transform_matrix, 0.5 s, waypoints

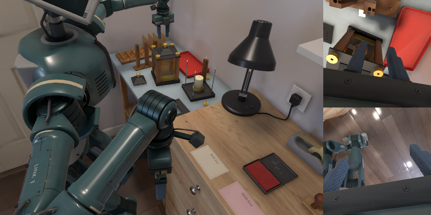R 269 -349 1075, 0 -1 -100, 0 -100 1, 110. L 406 586 984, 1 -1 -100, 95 31 1, 36. Base. Camera 235 -692 1597, 9 74 -67, 99 -13 0
right matrix: 1.000 0.001 -0.004 0.269 0.001 -1.000 -0.005 -0.349 -0.004 0.005 -1.000 1.075; gripper: 0.110
left matrix: -0.312 0.950 0.013 0.406 0.950 0.312 -0.013 0.586 -0.016 0.009 -1.000 0.984; gripper: 0.036
base: 0.000 0.000 0.000

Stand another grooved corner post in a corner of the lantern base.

right matrix: 1.000 0.001 -0.004 0.269 0.001 -1.000 -0.006 -0.349 -0.004 0.006 -1.000 1.075
left matrix: -0.337 0.941 0.012 0.364 0.941 0.337 -0.010 0.631 -0.014 0.008 -1.000 0.977
